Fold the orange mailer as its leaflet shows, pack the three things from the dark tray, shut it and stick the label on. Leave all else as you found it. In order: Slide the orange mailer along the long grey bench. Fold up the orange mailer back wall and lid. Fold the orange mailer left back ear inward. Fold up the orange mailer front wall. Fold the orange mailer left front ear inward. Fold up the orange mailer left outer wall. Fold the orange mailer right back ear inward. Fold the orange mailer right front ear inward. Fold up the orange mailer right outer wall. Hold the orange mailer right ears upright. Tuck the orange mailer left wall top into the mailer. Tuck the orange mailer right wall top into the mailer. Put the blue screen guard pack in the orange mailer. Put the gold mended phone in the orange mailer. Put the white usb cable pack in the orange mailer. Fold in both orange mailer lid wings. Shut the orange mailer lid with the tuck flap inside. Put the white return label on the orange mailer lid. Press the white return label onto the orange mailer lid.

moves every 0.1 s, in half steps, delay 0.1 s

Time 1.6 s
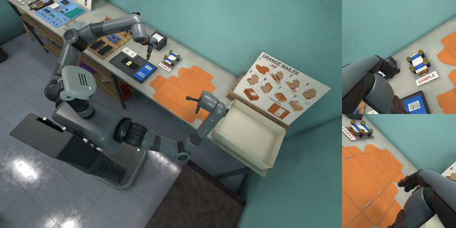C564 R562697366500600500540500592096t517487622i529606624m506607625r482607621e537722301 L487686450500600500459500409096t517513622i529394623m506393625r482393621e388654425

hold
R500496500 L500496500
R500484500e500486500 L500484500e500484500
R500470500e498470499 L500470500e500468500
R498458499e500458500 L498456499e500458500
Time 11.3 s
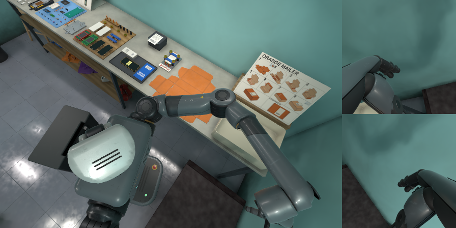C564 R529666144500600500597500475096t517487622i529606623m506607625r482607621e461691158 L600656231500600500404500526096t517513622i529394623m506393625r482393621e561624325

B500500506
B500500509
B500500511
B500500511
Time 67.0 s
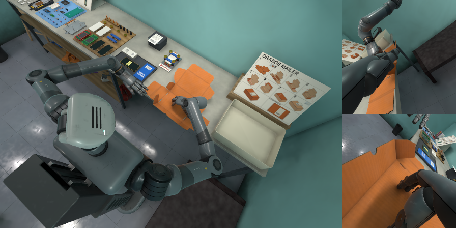C564 R536739378504600508418499557096t517487622i528599625m506607625r482607621e564685275 L458719398515599492415517550028t559397574i533357596m506347601r478355597e359667369

L526444494503508506500
L514474496501504503500
hold
hold
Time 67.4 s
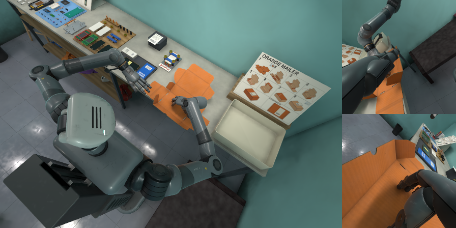C564 R536739378504600508418499557096t517487622i528599625m506607625r482607621e564685275 L461712397511599493417513554028t559397574i533357596m506347601r478355597e362665372

hold
Lt503502501i500502502m500500501
Lt516515510i499510511m500506507r500503503
Lt521543527i498519518m500518515r501511511
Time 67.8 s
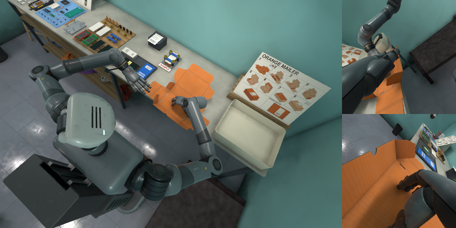C564 R536739378504600508418499557096t517487622i528599625m506607625r482607621e564685275 L461712397512599492417514554029t560398574i533358598m506347601r478355597e362665372

Lt504571542i497527521m500531518r502522518
Lt463588541i497526516m500531514r503525517
Lt444575524i498519510m500523509r503525513
Lt454546506i499509504m500516504r502517507
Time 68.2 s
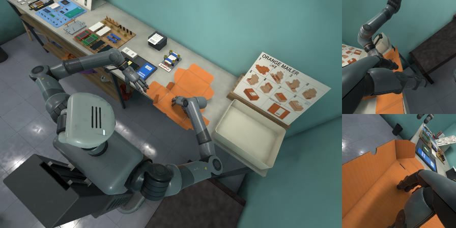C564 R536739378504600508418499557096t517487622i528599625m506607625r482607621e564685275 L461712397512599492417514554087t545491625i529390622m506384623r481384618e362665372

Lt474522497m500509502
Lt488509497
hold
R501508498
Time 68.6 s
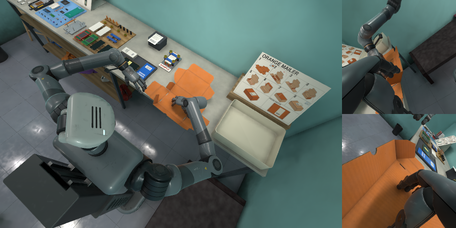C564 R536739378504600508418499557096t517487622i528599625m506607625r482607621e564685275 L461712397512599492417514554096t519512622i529395624m506393625r482393621e362665372

R501482498
R501446498 L502500501
R500410500i500504499 L526498494502502501500
R501394498i501509498 L560496482504504505500
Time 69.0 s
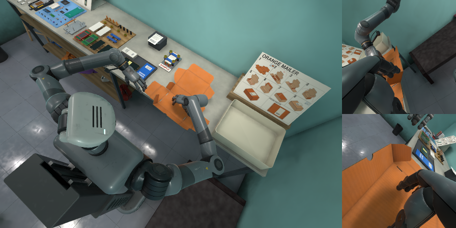C564 R536731378505600507418500557096t517487622i528596626m506607625r482607621e565683275 L462712397511599492417514554096t517513622i529395624m506393625r482393621e362665372

R519398490498502499500i501509498 L587496474505506507500
R545412481494502499500e521450491 L601496473505506507500
R568432471492502498500 L608494470505506507500
R585454462490504497500 L608494470507506508500
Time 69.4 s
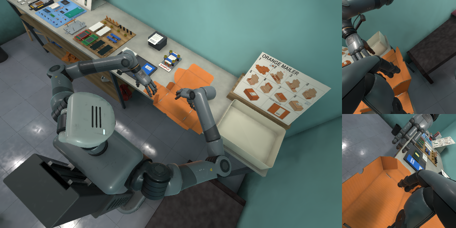C564 R545709374507600504419503558096t517487622i529605624m506607625r482607621e570672273 L484711391505600496419507558096t517513622i529395624m506393625r482393621e380673383

R591470458489504496500 L603494470508506507500
R594472458489504494500 L602494471506506506500
R595472459489504494500 L594514487505504503500
R596474457489504494500 L582540508508502498500
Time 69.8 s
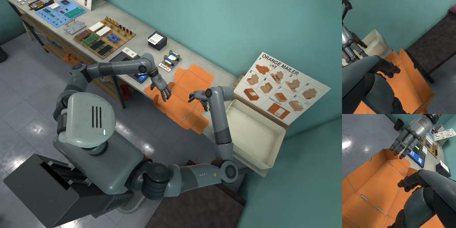C564 R562704366510599497421510560096t517487622i529605624m506607625r482607621e572667269 L503710386500600500421500562096t517513622i529395624m506393625r482393621e397676388

R590476460489504494500 L573556521507502495500
R578478465489502496500 L570558527507500492500
R554484477493502496500 L564564525507500492500
R521494491 L555572521506500494500
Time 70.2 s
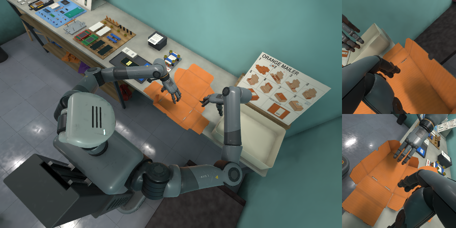C564 R581699358513599490423516561096t517487622i529605624m506607625r482607621e574662267 L519722391503600504422500562096t517513622i529395624m506393625r482393621e413680388

L534568514505498496500e528516490
L512560507
L500546504
L497532501
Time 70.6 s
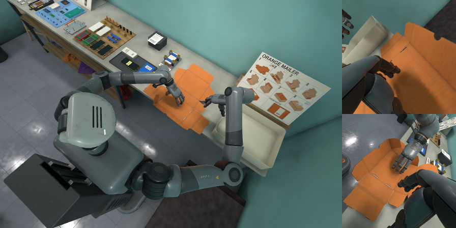C564 R582699358514598490423517561096t517487622i529605624m506607625r482607621e574662266 L526736393505600507421500562096t517513622i529395624m506393625r482393621e421685385

R500500500 L497518501
hold
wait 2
L499504502
L499506502
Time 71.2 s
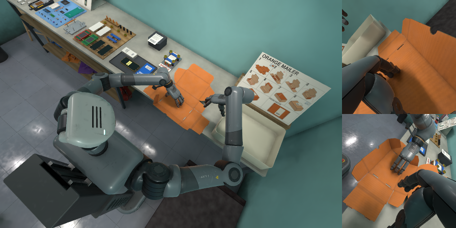C564 R582699358514598490423517561096t517487622i529605624m506607625r482607621e574662266 L525738393506600507421500562096t517513622i529395624m506393625r482393621e421686385

L500508500
L500510500
hold
L499510502i500498499
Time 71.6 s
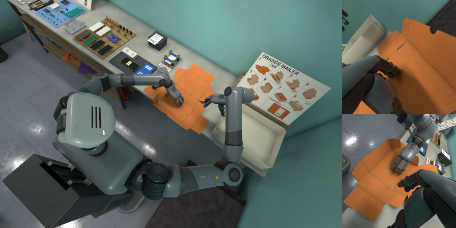C564 R582698358514598490423517561096t517487622i529605624m506607625r482607621e574662266 L525739393507600506421501562096t517513622i529395624m506393624r482393621e420686385

hold
Li500497499
Lm500501501
Rt505503501i500504499 Lt499500500
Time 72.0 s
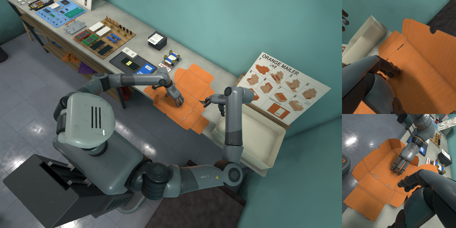C564 R582698357514598490423517561096t517487622i529605624m506607625r482607621e574662266 L525739393507600506421502562096t517513622i529395624m506393624r482393621e420686385

Rt534524502i501509496m500508499r500503499 Li500498499
Rt557553490i503524487m500519495r499512495 Li500501500
Rt553579469i503529480m500532487r498524488
Rt516588454i503525479m500532483r497527484
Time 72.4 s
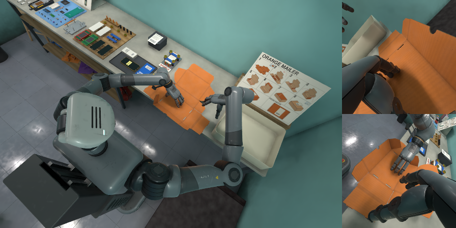C564 R582698357514598490423517561084t565521620i531622615m506621622r481615618e574662266 L525739393507600506421502562096t517513622i529396624m506393624r482393621e420686385

Rt486566462m500522486r498523482 Lt500500499
Rt478535480m500511491r499513488 Li500497499
Ri501506493m500506493r499507493 Li500496499
Rt491505498i500504495 Lt500499501i500496499
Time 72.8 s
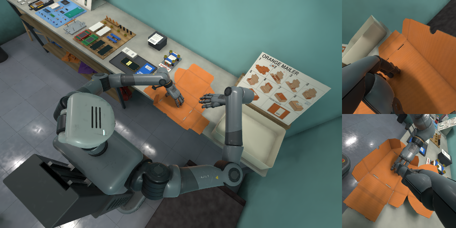C564 R582698357514598490423517561028t564600575i533638602m506650605r478642599e574662266 L525739393507600506421502562096t517512621i529396624m506393624r482393621e420686385

Rt495503499 Li500497499
Ri500503496m500501499 Li500499500
Li500501500
Lt500501500
